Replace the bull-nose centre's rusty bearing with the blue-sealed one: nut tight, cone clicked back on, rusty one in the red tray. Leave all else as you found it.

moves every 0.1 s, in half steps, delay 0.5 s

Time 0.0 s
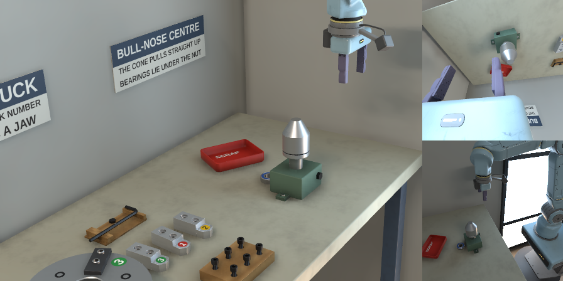C523 R562609571500600500440500420072e619547514

hold
R493502500500510500500
R484502499500526500500
R467506500500546500500
R451508503500566500500
R439510507500582500500
R436512512500588500500
R433514520500594500500
R434518527500596500500
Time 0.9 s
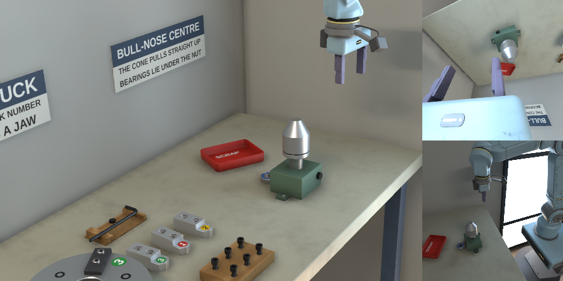C523 R558609571500600500426500433072e617548516

R439524533500598500500
R452532536500600500500
R463538536500600500500
R482540529502590501500
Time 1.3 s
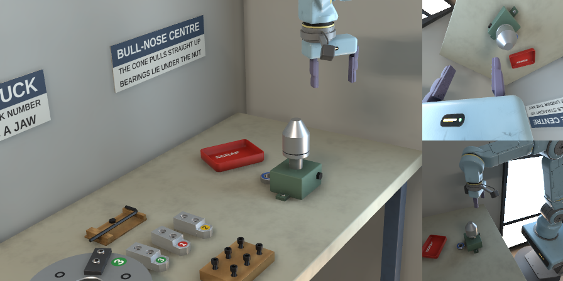C523 R545612574500600500400500492072e607552522

R496538521502576501500
R506528513500556500500
R506518509500536500500
R505510503500518500500
